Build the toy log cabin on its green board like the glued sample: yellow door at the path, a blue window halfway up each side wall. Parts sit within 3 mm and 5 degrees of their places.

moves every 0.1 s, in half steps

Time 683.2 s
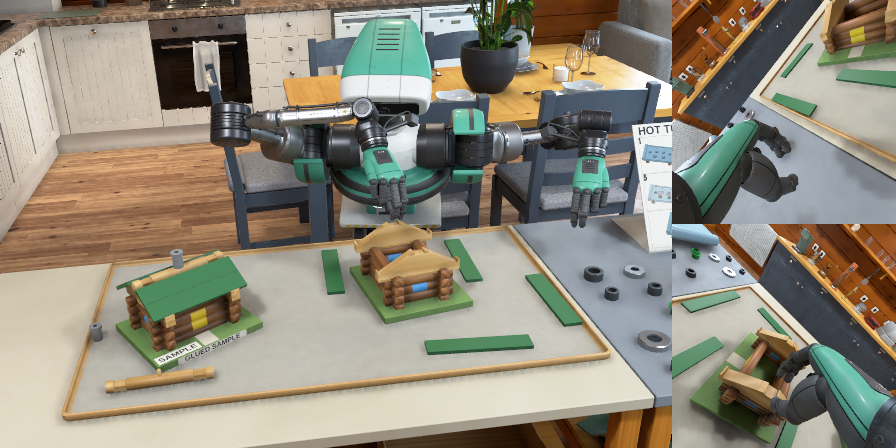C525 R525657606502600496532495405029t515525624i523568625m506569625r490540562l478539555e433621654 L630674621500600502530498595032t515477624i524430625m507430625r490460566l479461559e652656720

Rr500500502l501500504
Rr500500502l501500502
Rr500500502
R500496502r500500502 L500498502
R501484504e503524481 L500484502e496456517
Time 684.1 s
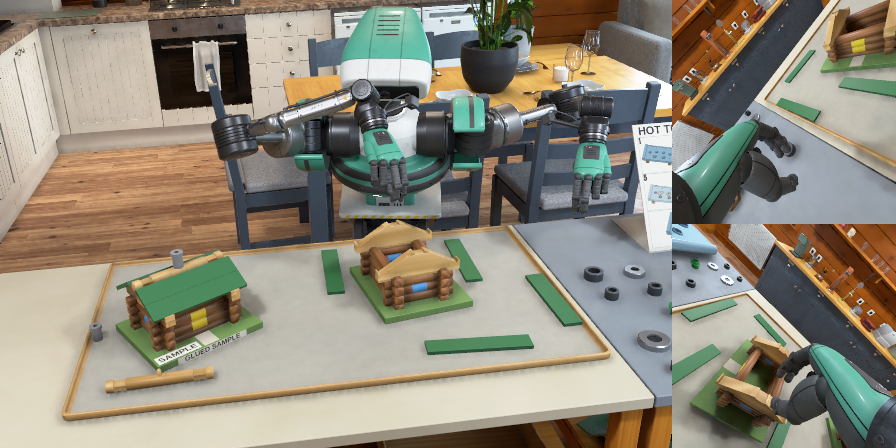C525 R525647607502600494532494406029t515525624i523568625m506569625r490540566l479539559e437628649 L630666622500600501530499595032t515477624i524430625m507430625r490460566l479461559e651635725

R501484496502500502500e526542484 L499478496e497424507
R501502494504500501500e522546487 L499496494502500500500e496454503
Re513532490 Le498484500
R500502498500500500500
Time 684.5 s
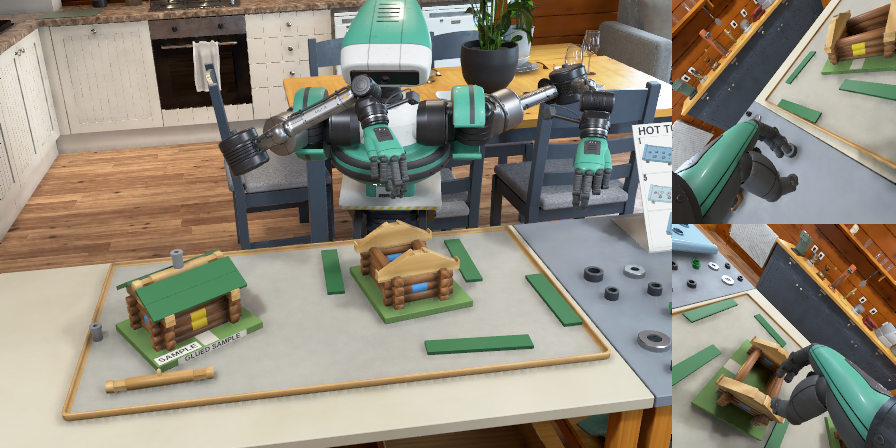C525 R525645606502600497532496405029t515525624i523568625m506569625r490540566l479539559e441636646 L630663621500600502530498595032t515477624i524430625m507430625r490460566l479461559e651624725

hold
hold
B501497500
B503487500
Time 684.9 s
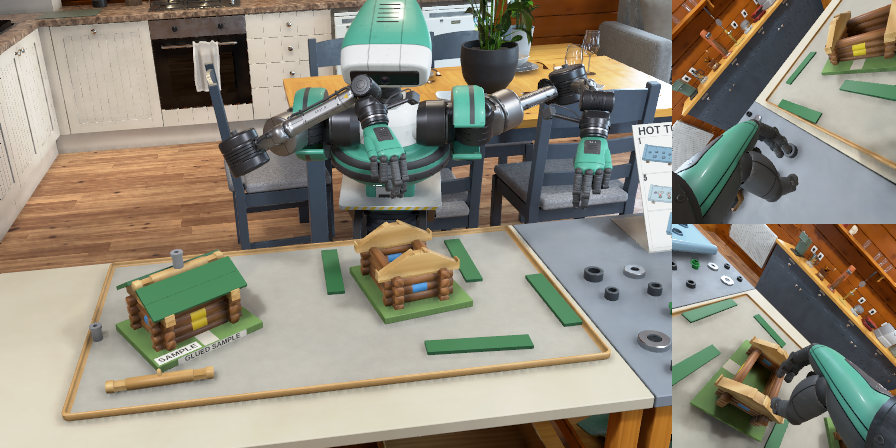C525 R525644606502600496532495405029t515525624i523568625m506569625r490540566l479539559e440636646 L630663621500600502530498595032t515477624i524430625m507430625r490460566l479461559e650624725

B507472500
B510459500
B512453499
B512455499
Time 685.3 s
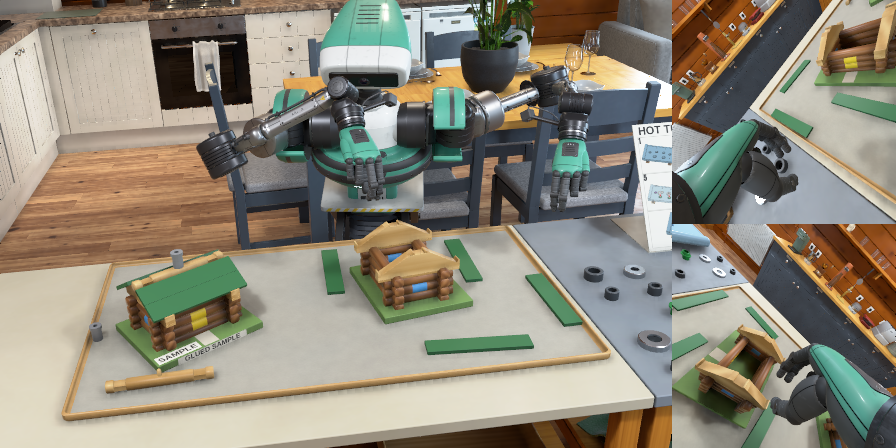C525 R509645604502600496532495405029t515525624i523568625m506569625r490540566l479539559e425636644 L614662619500600502530498595032t515477624i524430625m507430625r490460566l479461559e635624723

B509465500
B505481500
hold
hold
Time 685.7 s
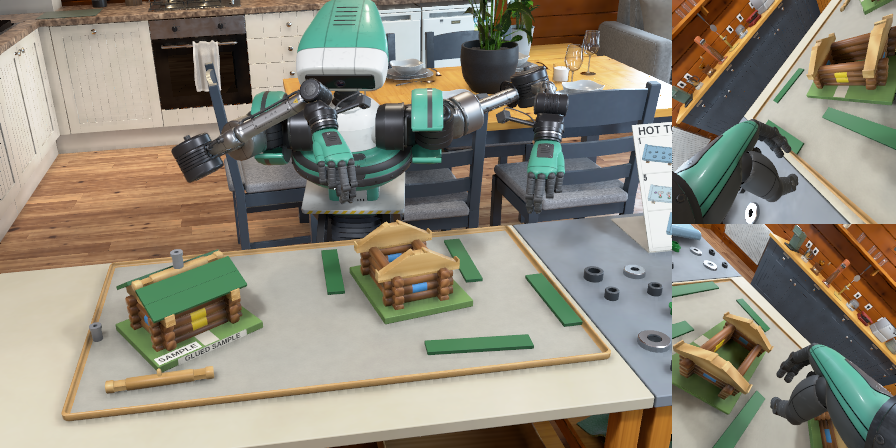C525 R499644602502600496532495405029t515525624i523568625m506569625r490540566l479539559e416636642 L604662617501600502530498595032t515477624i524430625m507430625r490460566l479461559e626624721

hold
hold
hold
hold
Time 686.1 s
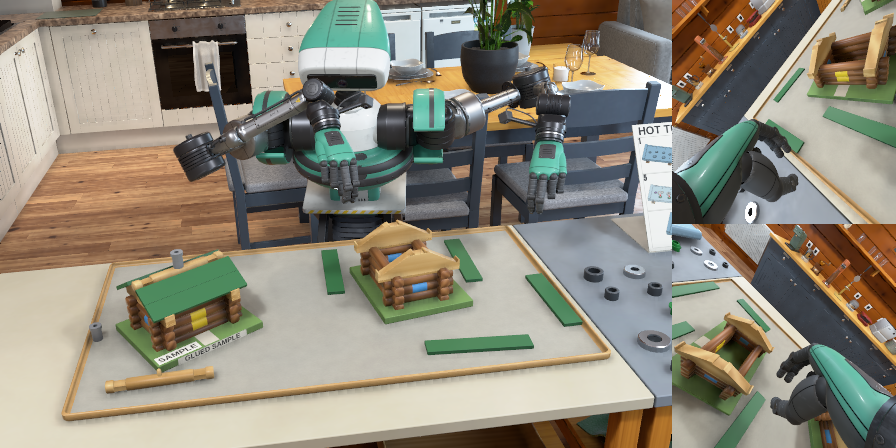C525 R499645602502600496532495405029t515525624i523568625m506569625r490540566l479539559e416636642 L605662617500600502530498595032t515477624i524430625m507430625r490460566l479461559e626624721

hold
hold
hold
hold
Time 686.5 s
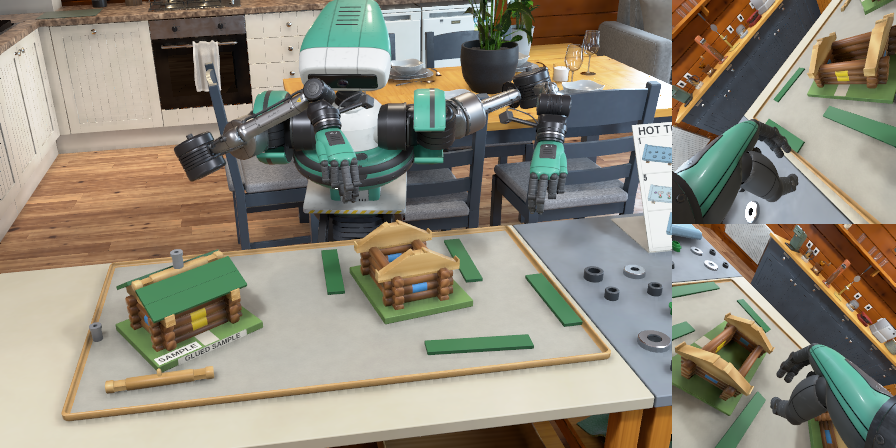C525 R500644602502600496532495405029t515525624i523568625m506569625r490540566l479539559e416636642 L605662617500600502530498595032t515477624i524430625m507430625r490460566l479461559e626624721

L498480500
L500466500500504500500
L497472494500514500500
L496494488500524500500t500497500i500502500m500503500
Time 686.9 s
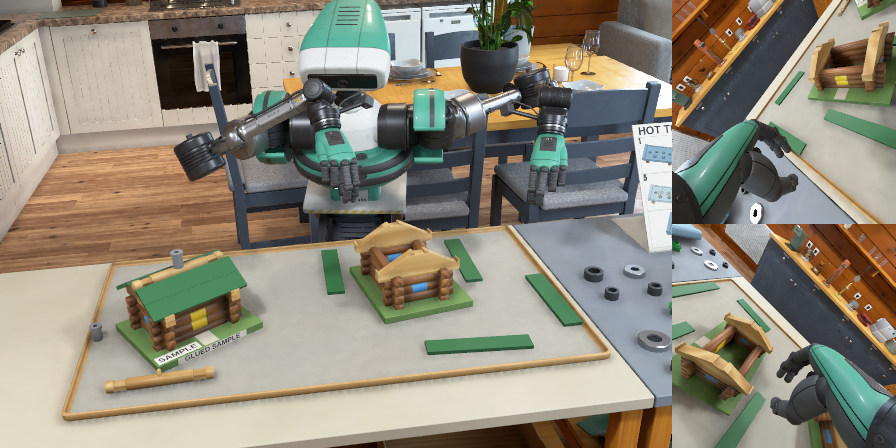C525 R500644602502600496532495405029t515525624i523568625m506569625r490540566l479539559e416636642 L604658617500600502534498594032t515477624i524430625m507430625r490460566l479461559e626625719

L493514483500534500500t500491500i500508500m500508500
L493528481500538500500t500488500i500511500m500512500
L493536481500540500500t500489500i500511500m500510500
L491536483500538500500t500495498i500502499m499502499
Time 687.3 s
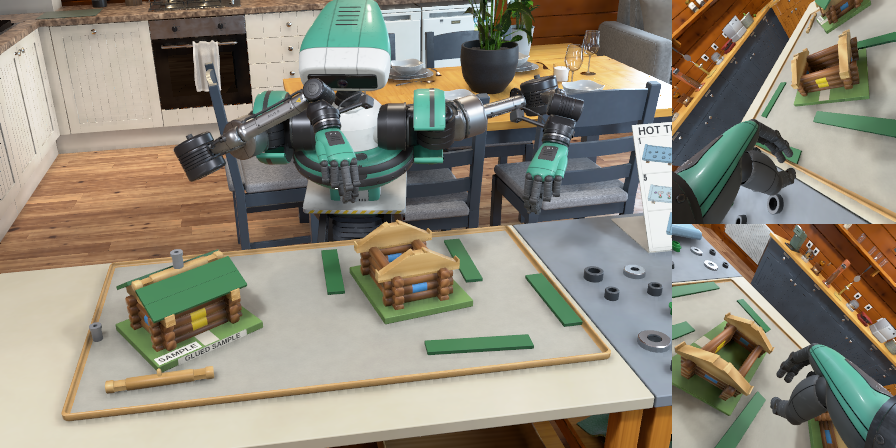C525 R500644602502600496532495405029t515525624i523568625m506569625r490540566l479539559e416636642 L603663613501600502557498582011t515466625i524440625m507440625r490460566l479461559e629628712

L491536483500538500500t500499500i500501500m500502500
L491536481500540500500t500498499i500501499m500502499
L493538481500540502500t501491498i499506499m500506499r500500498l500500499
L493538481500540500500t500500501i500501500m500501500r500500501l500500501
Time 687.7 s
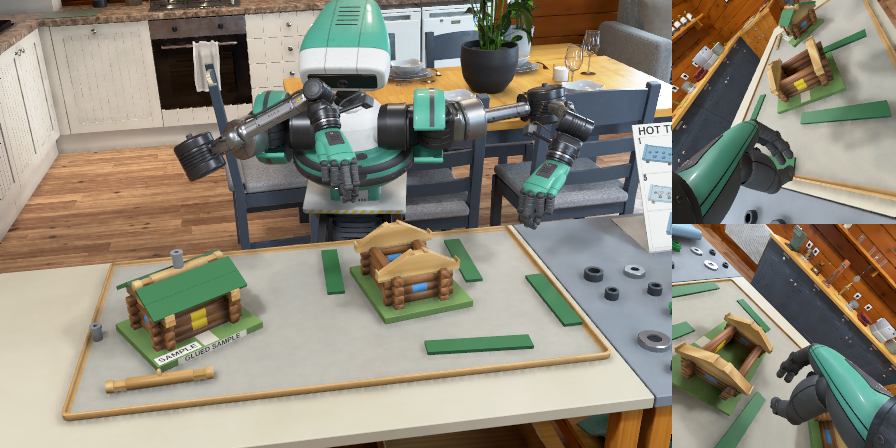C525 R500644602502600496532495405029t515525624i523568625m506569625r490540566l479539559e416636642 L601670609500600502578499563004t515462623i524442624m506443624r490460565l479461559e631632703

L491540483500540500500t500499500m500501500r500500501l500501500
L491538481498540500500t500495498i500502499m500503499r500500499l500500499
L491540481500538500500t499500500i500499500m500500501r500501500l501500500
L491540483500538500500t500503501i500501501m500499501r500501500l500500501
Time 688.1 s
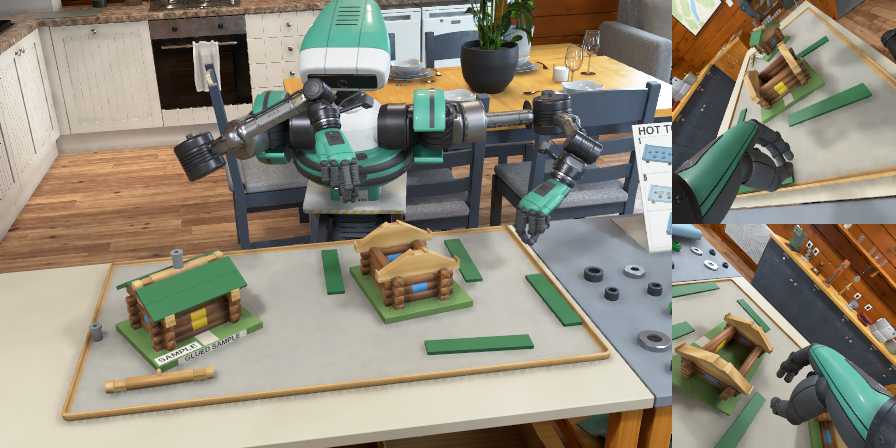C525 R500644602502600496532495405029t515525624i523568625m506569625r490540566l479539559e416636642 L600678606500600501591499541000t516459623i523444624m506446624r490460565l479461559e632635693

L494538485500534500500m500497501r500500501l500500501
L494534487500530500500t500503501
L497534490500522500500
L497532494500514500500
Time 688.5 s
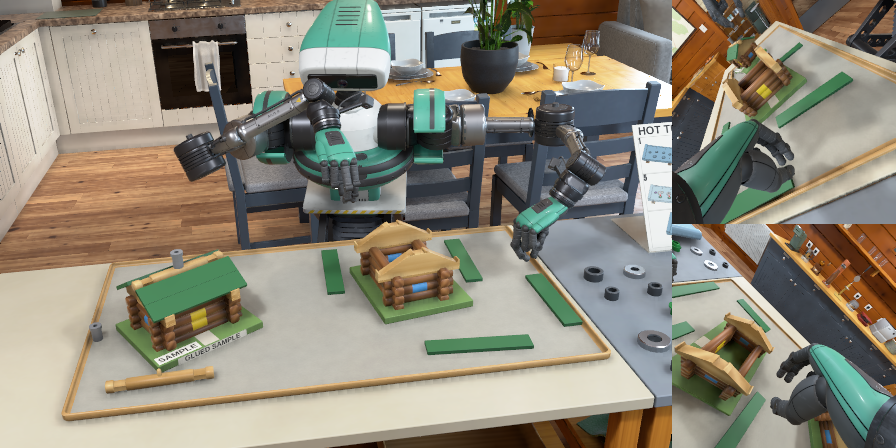C525 R500644602502600496532495405029t515525624i523568625m506569625r490540566l479539559e416636642 L599686603500600501598500519005t515463624i524443626m506443625r490460566l479461560e631639685

L500520498
hold
hold
hold
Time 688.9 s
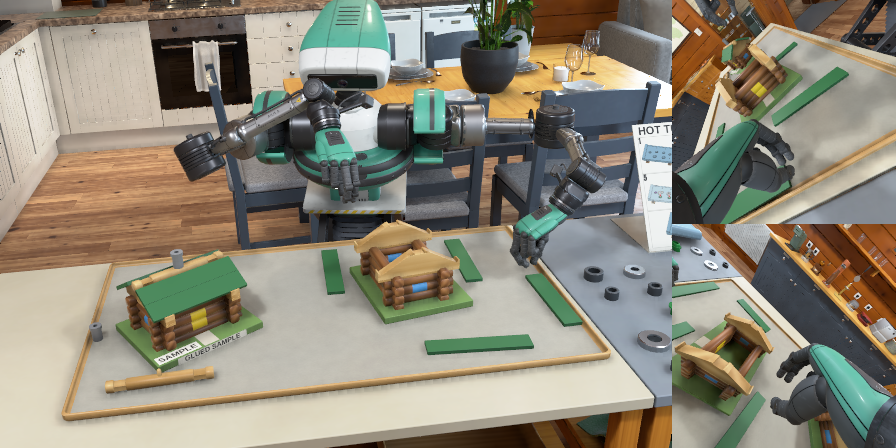C525 R500644602502600496532495405029t515525624i523568625m506569625r490540566l479539559e416636642 L599689602500600501599500515005t515463624i524443626m506443625r490460566l479461560e631640684

L500508500
L500520502498500500500
L500524502
L500520502
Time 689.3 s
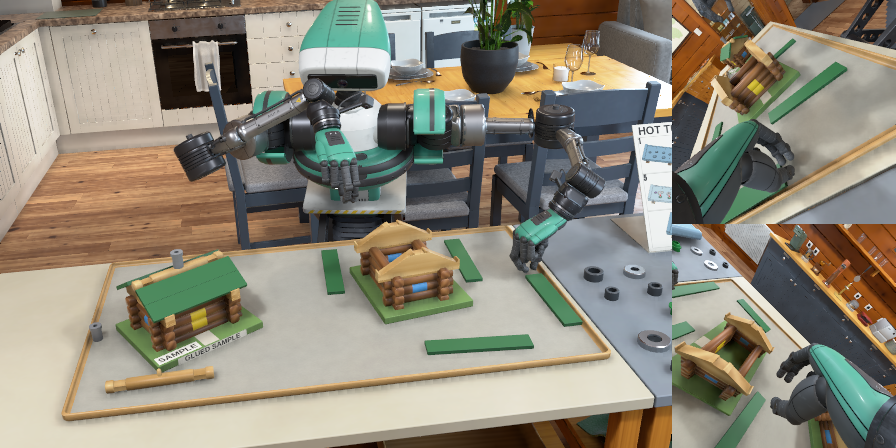C525 R500644602502600496532495405029t515525624i523568625m506569625r490540566l479539559e416636642 L599692602500600501599500515005t515463624i524443626m506443625r490460566l479461560e631640684

L499510496
L499502490
L493498483
L489500477
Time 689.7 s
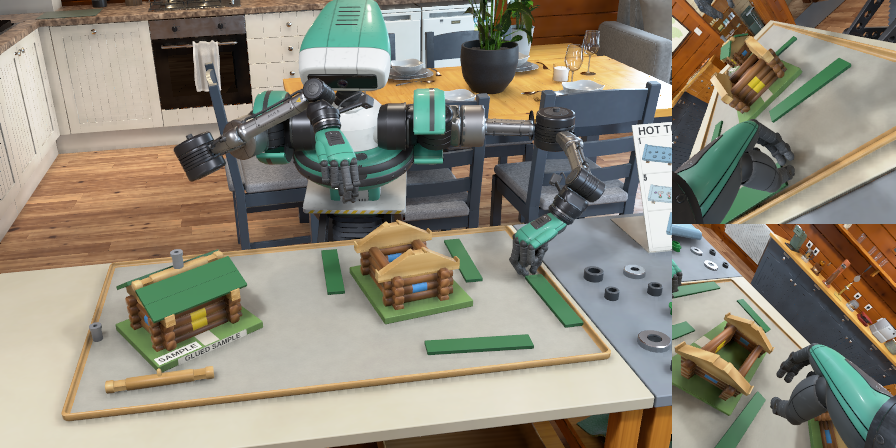C525 R500644602502600496532495405029t515525624i523568625m506569625r490540566l479539559e416636642 L598694600500600501599500515005t515463624i524443626m506443625r490460566l479461560e630641682

L484500474
L482500472
L482498474
L487496478
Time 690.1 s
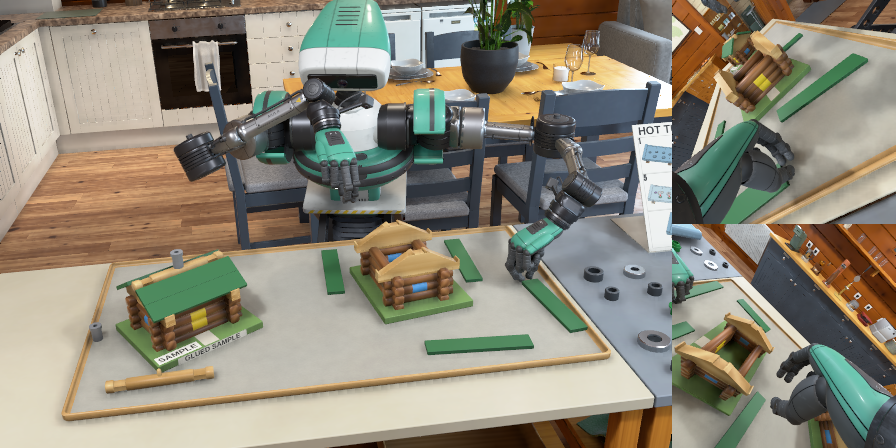C525 R500644602502600496532495405029t515525624i523568625m506569625r490540566l479539559e416636642 L594694594500600501599500515005t515463624i524443626m506443625r490460566l479461560e629643677

L492492487
L498488498t500503500i500497500m500497500
L514478514500498500500t500508500i500492500m500492500
L525472519t500514500i500486500m500487500
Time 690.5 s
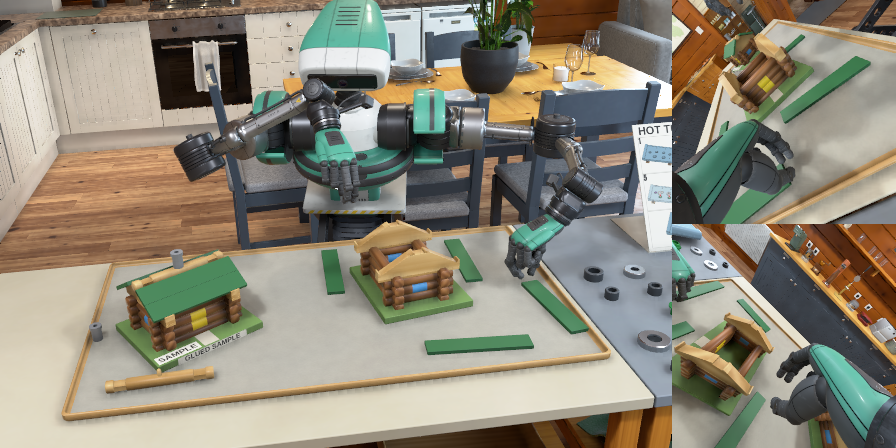C525 R500645602502600496532495405029t515525624i523568625m506569625r490540566l479539559e416636642 L595691594500600501599500515010t515466624i523441626m506440625r490460566l479461560e629643676

L526478482500496500500t500513500i500487500m500488500
L521492434500494500500
L518500404500492500500
L518502398500490498500e456516407
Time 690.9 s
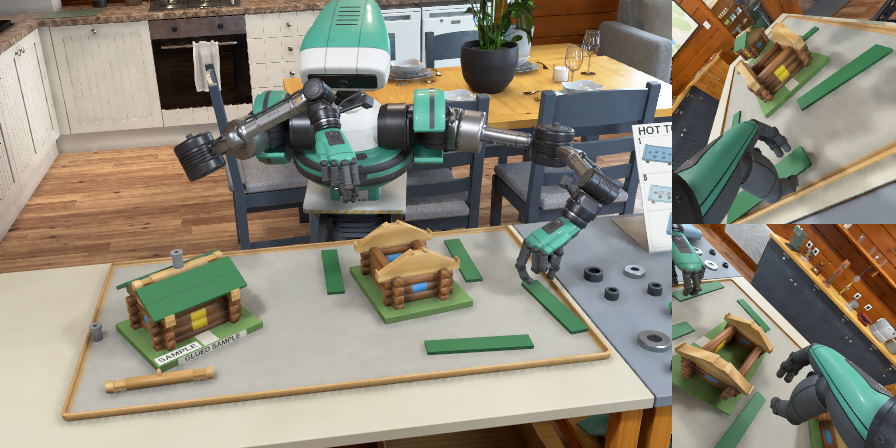C525 R500645602502600496532495405029t515525624i523568625m506569625r490540566l479539559e416636642 L600689581500600501598500520035t515478624i524428626m506428625r490460566l479461560e625646667

L515500407500492498500e451506412
L513498421498494498500
L510500442498494498500
L507498463
